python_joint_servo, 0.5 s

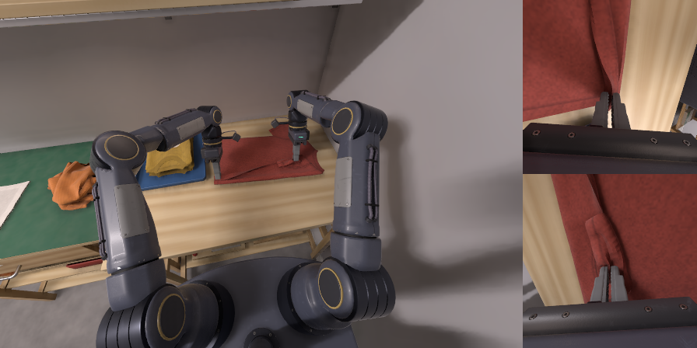R joints 3 59 3 55 -20 92 -79, 544 -230 831, -42 2 -91, 90 -5 -42, 4. L joints 3 67 32 60 -36 98 -58, 501 90 829, -50 3 -87, -86 5 50, 5. Torso joints 448. Base. Head -9 54. Camera 46 -11 1451, 57 -9 -82, -15 -99 0
right.servo_j([0.055, 1.036, 0.049, 0.954, -0.345, 1.602, -1.387])
right.gripper.move(0.004)
left.servo_j([0.048, 1.166, 0.563, 1.052, -0.634, 1.704, -1.018])
left.gripper.move(0.005)
torso.move(0.448)
base.move(0.000, 0.000, 0.000)
head.move(-0.149, 0.950)

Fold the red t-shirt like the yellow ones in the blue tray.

right.servo_j([0.048, 0.992, 0.051, 1.005, -0.349, 1.573, -1.376])
right.gripper.move(0.006)
left.servo_j([0.054, 1.149, 0.565, 1.084, -0.640, 1.672, -1.010])
left.gripper.move(0.006)
head.move(-0.152, 0.948)
